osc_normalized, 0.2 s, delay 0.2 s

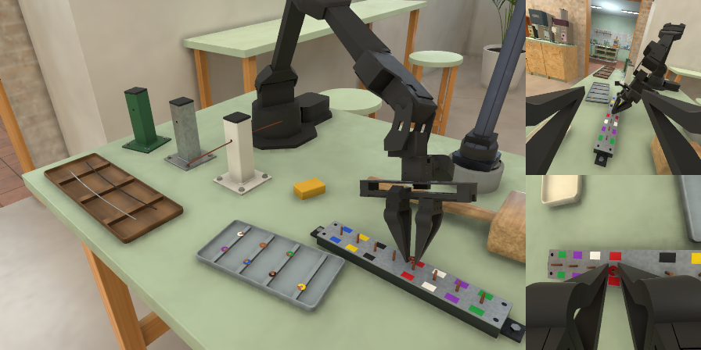R 325 29 43, 38 30 -88, 11 -95 -28, 11. L 327 202 204, 17 -98 -7, -98 -17 10, 66. Camera 758 180 419, -61 -62 -50, -69 72 -5

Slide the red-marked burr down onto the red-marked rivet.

[0.005, 0.007, -0.002, 0.004, -0.011, 0.010, 0.98, 0.000, 0.000, 0.000, 0.000, 0.000, 0.000, -1.00]
